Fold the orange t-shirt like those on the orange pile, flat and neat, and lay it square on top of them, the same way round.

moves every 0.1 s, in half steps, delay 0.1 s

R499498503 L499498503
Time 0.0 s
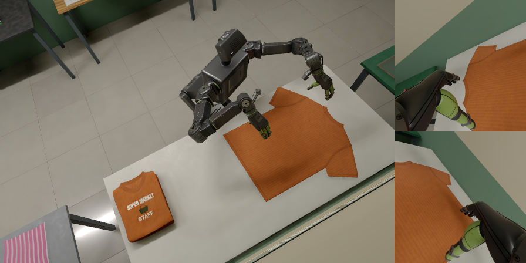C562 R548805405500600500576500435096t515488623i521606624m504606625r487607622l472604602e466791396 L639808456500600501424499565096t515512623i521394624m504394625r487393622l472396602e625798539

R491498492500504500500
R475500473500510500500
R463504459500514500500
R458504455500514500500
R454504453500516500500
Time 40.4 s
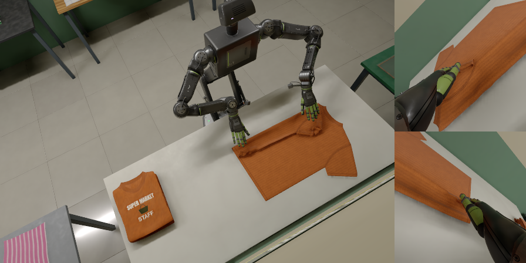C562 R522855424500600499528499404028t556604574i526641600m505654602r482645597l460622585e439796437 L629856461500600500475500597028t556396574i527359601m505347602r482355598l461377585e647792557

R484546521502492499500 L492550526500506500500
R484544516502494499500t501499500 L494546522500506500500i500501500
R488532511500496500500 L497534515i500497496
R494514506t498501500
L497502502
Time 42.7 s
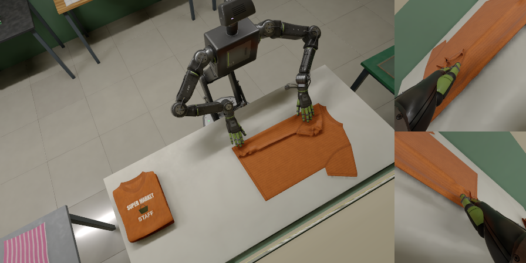C562 R519865428500600500533500405029t555604574i526641600m505654602r482645597l460622585e436799439 L628868465500600500478500598028t556396574i526359601m505347602r482355598l461377585e645795559

L498504501
L498502501
L498502501
L498502501
L498502501
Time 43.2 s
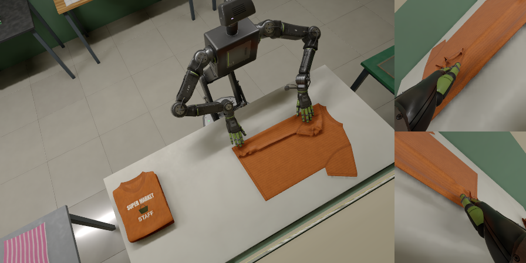C562 R519865428500600500533500405029t555604574i526641600m505654602r482645597l460622585e436799439 L628869465500600500478500598028t556396574i526359601m505347602r482355598l461377585e645796559

L498502501
L498502501i500501500
L499502503i500497496
L499502503
L498502501
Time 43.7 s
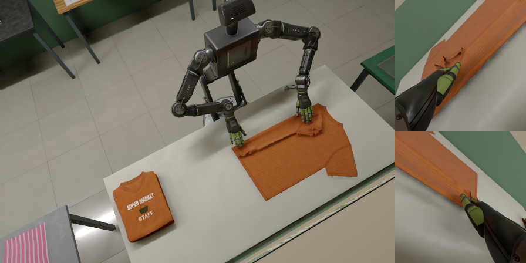C562 R519865428500600500533500405029t555604574i526641600m505654602r482645597l460622585e436799439 L628870465500600500478500598028t556396574i526361602m505347602r482355598l461377585e645797559

L498502501
L500502500
L500502500
L498502501i500501500
L499504503i501497496
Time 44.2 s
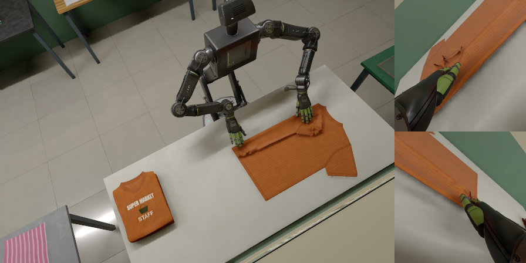C562 R519865428500600500533500405029t555604574i526641600m505654602r482645597l460622585e436799439 L628871465500600500478500598028t556396574i526359601m505347602r482355598l461377585e645797558

hold
L498502501e501496495
L498502501
L498502501
L498504501i500501500
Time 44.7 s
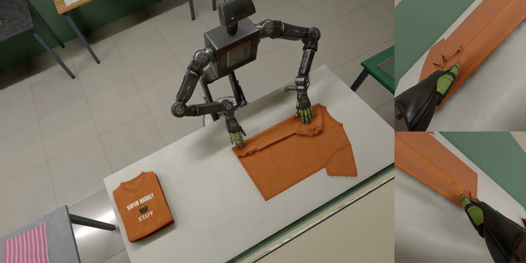C562 R519865428500600500532500405029t555604574i526641600m505654602r482645597l460622585e436799439 L628873465500600500478500598028t556396574i527359600m505347602r482355598l461377585e645797558

L498502501i500497496
L498502501i500497496
L498504501i500496494
L498504501i500496494m500501501
L498496501i501496494
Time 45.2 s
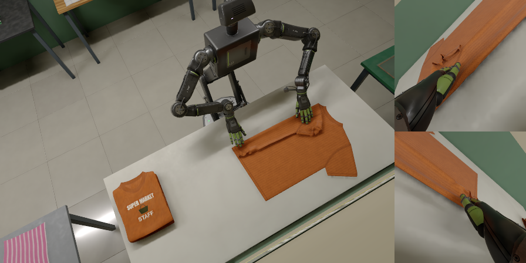C562 R519865428500600500533500405029t555604574i526641600m505654602r482645597l460622585e436799439 L628874465500600499479501598029t556396574i526359600m504346601r482355598l461377585e645798558

Li500499497
Li500500498m500502502
Li500501500
Li500501500m500501502
Li501496495
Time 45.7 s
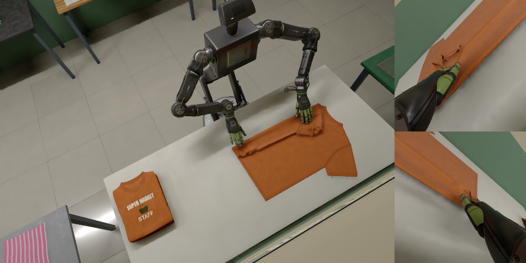C562 R519865428500600500533500405029t555604574i526641600m505654602r482645597l460622585e436799439 L628873465500600499478501598028t556396574i526360601m504347602r482355597l461377585e645798558

Li501495493
L499500503i501495492
Li500497496
Li500501500m500501501
R498500501
R498502501 Li500501500
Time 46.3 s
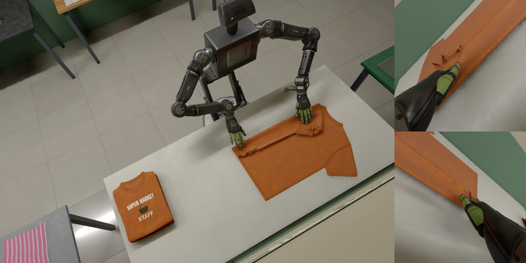C562 R519865428500600500533500405029t555604574i526641600m505654602r482645597l460622585e436799439 L628873465500600499479501598028t556396574i526360601m504346602r482355597l461377585e645798558

R498504501 Li501496494m500502501
R499504503 Li501495493
R499504503 Li501495492
Li500497495
R498502501 Li500501500
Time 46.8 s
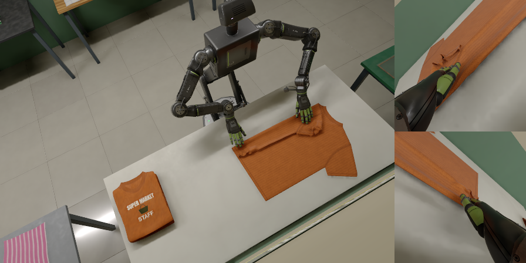C562 R519866428500600500533500405029t555604574i526641600m505654602r482645597l460622585e436799439 L628874465500600499479501598029t556396574i527358599m504347601r482355597l461377585e645798558

R498502501 Li500501500
R498504501 Li500501500
Li500496495m500501502
R501502502e504496495 Li500495493
R500504500e507490492 Li501495493
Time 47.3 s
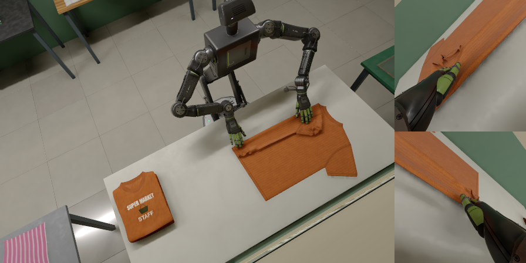C562 R519867428500600500532500405029t555604574i526642600m505654602r482645597l460622585e436800440 L628873465500600499479501598028t556396574i526360601m504347602r482355597l461377585e645798558

Re507490492 Li501497495
R498502501 Li500501500
R498504504e508490493
Re508486491 Li500501500
R500502500 Li500496494
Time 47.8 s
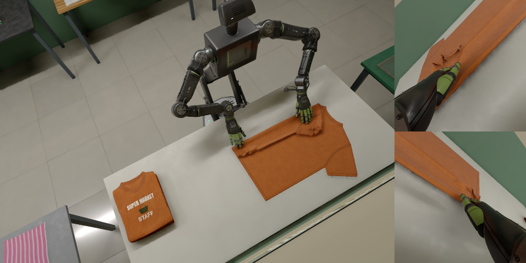C562 R519869428500600500532500405029t555604574i526642599m505654602r482645597l460622585e438797437 L628873465500600499478501598027t556396574i526361602m504347602r482355597l461377585e645797558

R498504501e509490492 Li501495493
R498502501e510484490 Li501495492
R498502501e511486491 Li501497495
R499504503e509490492 Li500501500
Ri501502497e509490492 Li500501500
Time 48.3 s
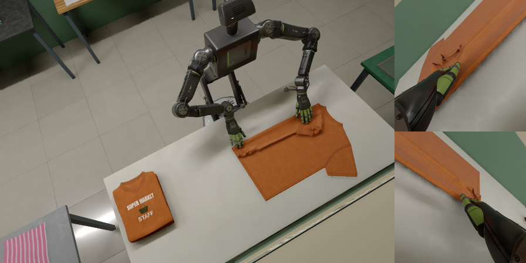C562 R519870428500600500532500405029t555604574i526642599m505654602r482645597l460622585e440794436 L628873465500600499479501598029t556396574i527358599m504347602r482355597l461377585e645798558

R498504501e511488491 Li500501500
R498504501e511488491 Li500496495
R498504501i500503496e511488491 Li500495493
R498504501e509488492 Li500495492
Ri500503495e512488493 Li500496494
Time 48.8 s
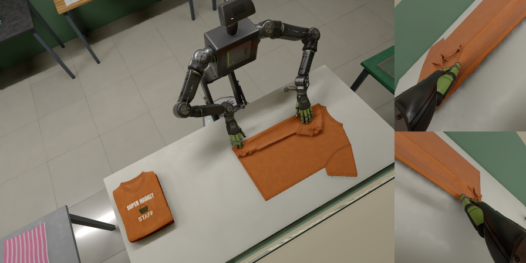C562 R519871428500600499533499405029t555604574i527642599m505654601r482645597l460622585e443791433 L628874465500600499478501598029t556396574i526359600m504347602r482355597l461377585e645798558

R498504501i500502497e514488492 Li500501500
Rm500499501e514488492 Li500501500
R498496501m499498502e497502502 L498498501500500500500i500501500m499501502
Li501496495
Rm499498502 Li501495494
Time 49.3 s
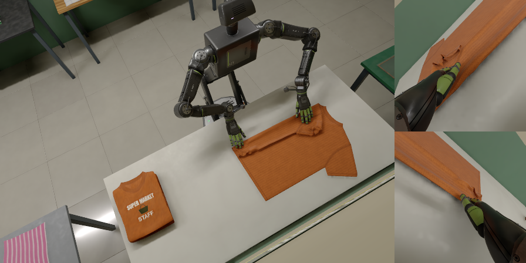C562 R519871428500600499533499405029t555604574i526642599m504654601r482645597l460622585e445789432 L628873465500600499479501598028t556396574i526360602m504346602r482355597l461377585e645798558

Li501495493
Rm500499502 Li500500499m500501500
Lm500501500
R499498503 L500496500m500501499
R500494500m500498502 L501494497i501496495m500501500
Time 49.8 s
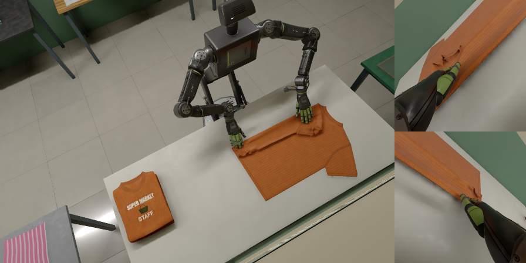C562 R519871428500600499533499405029t555604574i526642599m504654602r482645597l460622585e444790432 L628873465500600499479501598027t556396574i526361602m504348604r482355597l461377585e645797558

R502490496 L500492493m500501499
R502492492 L503494485m500501498
R502498487 L504496479i500497496m500496493
R503500485m500501499 L506498478m500495491
R505498485 L506496478i500501500m500496495
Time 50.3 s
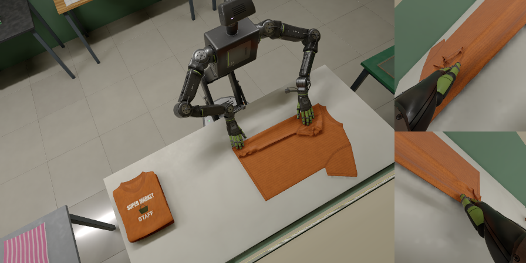C562 R520871425500600500533500405028t555604574i526642599m504652603r482645597l460622585e444789432 L629872461500600499479501598028t556396574i526359600m504347600r482355597l461377585e645798555

R504496486m500501498 L506496478i500497496m500499501
R504498486m500501499 L504498479m500500502
R505498488 L506498478m500502503
R505498488 L506496478
R504498486 L506496478i500501500
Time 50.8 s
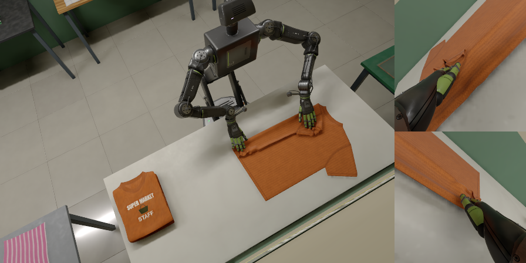C562 R521870422500600500532500405029t555604574i526642599m504654601r482645597l460622585e445788432 L631872455500600500479500598029t556396574i526359600m504346601r482355597l461377585e644799551

R504498486 L504498479i501497497
R504498486 L504498479
R502498487 L507498480
R502498487 L506498478i500500499
R504498486 L506498478i500500499
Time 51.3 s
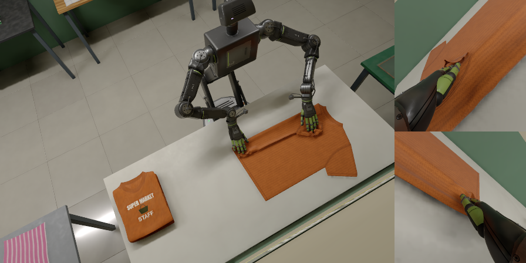C562 R522870418500600500532500405029t555604574i526642599m504654602r482645597l460622585e446787431 L633872449500600500479500598029t556396574i527357598m504347602r482355597l461377585e643800545

R505498485 L506498478i500500499
R503498489 L503496482i500497496
R501498495 L502496492
R499498498
hold
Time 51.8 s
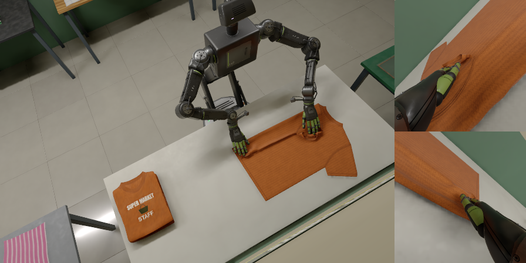C562 R523870415500600500532500405029t555604574i526642599m504654602r482645597l460622585e447787431 L634872445500600499479500598028t556396574i526360601m504347602r482355597l461377585e642801541

L498498501
hold
hold
hold
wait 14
R501498495 L502498492
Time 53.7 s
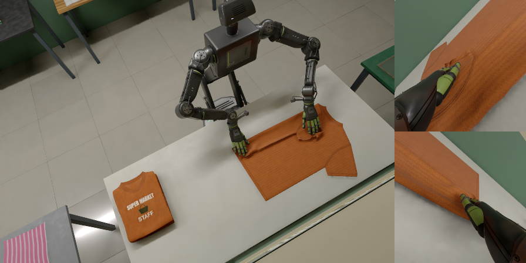C562 R523870415500600500532500405029t555604574i526642599m504654602r482645597l460622585e447787431 L634872445500600499478501598028t556396574i526360601m504347602r482355597l461377585e642801541

R503498489 L508498482
R505498488 L509498476
R505498488 L509498476
R504498486 L509498476
R504498486 L510498478
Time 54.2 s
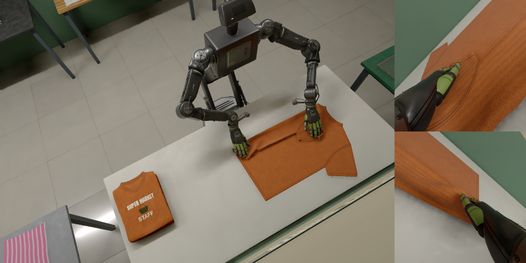C562 R524870411500600500532500405029t555604574i526642599m504654602r482645597l460622585e448787430 L637872438500600499479500598028t556396574i526359601m504347602r482355597l461377585e641802536

R505498488 L509496479
R505498488 L509496476e494494473
R503498489 L509498476i500501500
R502498487 L510498478i500497496
R504498486 L508498477
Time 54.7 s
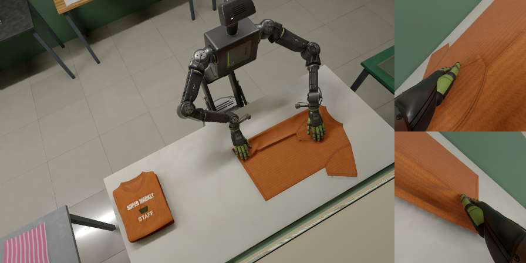C562 R526870408500600500532500405029t555604574i526642599m504654602r482645597l460622585e449786430 L639872433500600499478500598027t556396574i526361602m504347602r482355597l461377585e640801531

R504498486 L509496479
R504498486 L509498479
R504496486 L511496475
R508482474 L511484468
R512466461 L516472463i500501500
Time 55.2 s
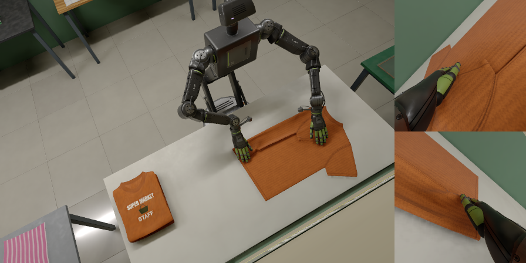C562 R527869402500600500532500405029t555604574i526642599m504654602r482645597l460622585e451785429 L643871425500600499478501598028t556396574i526359601m504347602r482355597l461377585e637801522

R513456455 L517466465i501497496
R512456456500502500500 L515462470
R513454458500506500500 L511458480500496500500
R512454461498508501500 L509454488500492500500
R510452462498508501500 L508452491499492498500i500497496
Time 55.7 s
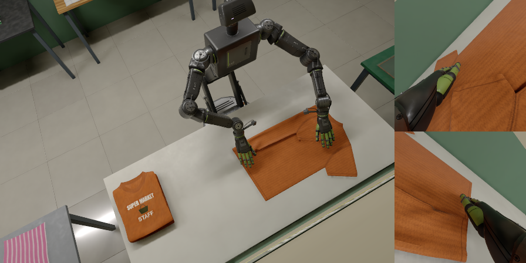C562 R531858390500600500529500404029t555604574i526642599m504654602r482645597l460622585e454779427 L646861417499600500476500597028t556396574i527359600m504347602r482355597l461377585e635797516

R510452462500508500500 L508452493499492498500i500501500
R511450459500510500500 L506450494500490500500i500497496
R509452460498510501500 L506448494500490500500e505472493
R510450462498508501500 L504444495500490500500
R509448464500508500500e520472495 L503442498500490500500
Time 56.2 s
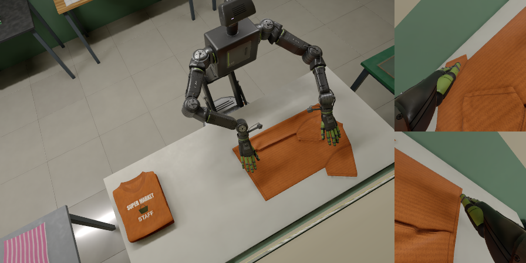C562 R534846381500600500522500402029t555604574i526642599m504654602r482645597l460622585e457774426 L648849415500600499468501595028t556396574i526359601m504347602r482355597l461377585e636792515

R508446465500510500500 L502440499500492500500i500501500
R508448470498508501500 L500442500500492500500i500497496
R503466482 L500460500
R500488496499502498500
hold
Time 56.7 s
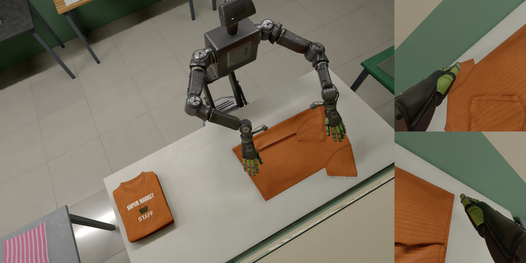C562 R536835373500600500516500401029t555604574i526642599m504654602r482645597l460622585e461768425 L649837414500600499462501592028t556396574i526359600m504347602r482355597l461377585e638786515

Li500501500
Li501498497
Li501497496
hold
Ri500501498 L499498505
hold
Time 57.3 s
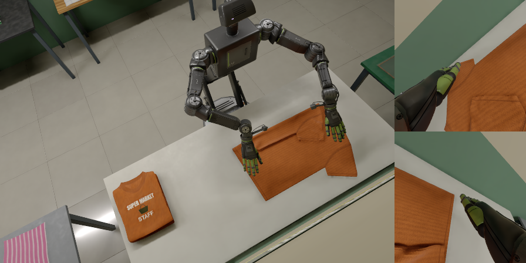C562 R536835373500600500516500401029t555604574i526642599m504654602r482645597l460622585e461768425 L649837414500600499462501593028t556396574i527360601m504347602r482355597l461377585e638786515

Ri500502497 L499498503i500497496
Ri501503497
hold
Ri501503497 Lt503502501i500499498
Ri500502498 Lt518519511i498506506m500506506r500502502
Ri500501498 Lt521547530i496520516m500521516r502511510l501503504
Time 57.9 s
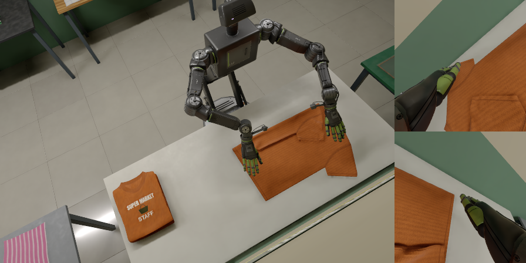C562 R536835373500600500516500401030t555604574i527644597m504654602r482645597l460622585e461768425 L649837414500600499462501593029t558398575i526361602m504347602r482355598l461377585e638786515

Lt500575543i496529519m500531519r503518515l504506507
Ri500499500 Lt457590540i497521513m500531515r504525517l508512512
Ri500499501 Lt445571521i498513506m500523508r503524514l509513511
Lt457537505m500516503r502518508
Lt482519497i500502501m500509501r501511504l503504503
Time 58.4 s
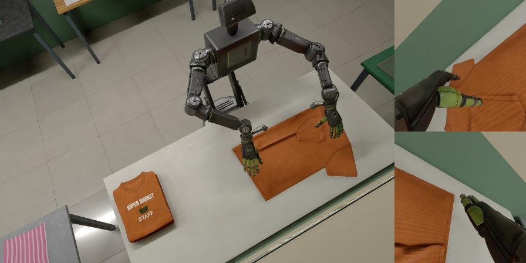C562 R536835373500600500516500401030t555604574i527644596m504654602r482645597l460622585e461768425 L649837414500600499462501593095t531500626i521393624m504387625r487386619l469390598e638786515

Lt493509498l502503502
Rt504498501i499498503m500499501 Lt494505499l501503502
Rt519481512i498491511m500493507r500498503 Ll501503502
Rt522453530i496479519m500481515r502489510l502498503 Ll501503502
Rt500425544i495470522m500467520r504476519l505492510
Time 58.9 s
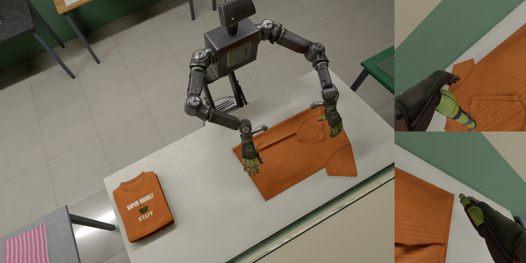C562 R536835373500600500516500401032t561600577i526641600m504652604r482645598l460622585e461768425 L649837415500600499462501593096t516512623i521394624m504393625r487393621l471395602e638786515

Rt457411539i496472517m500467515r504471518l509487514 Ll500500501
Rt446429521m500472508r503476513l510482515
Rt455458504r502484506l506489508 Ll500499499
Rt477481497
Rt491493498l501500500
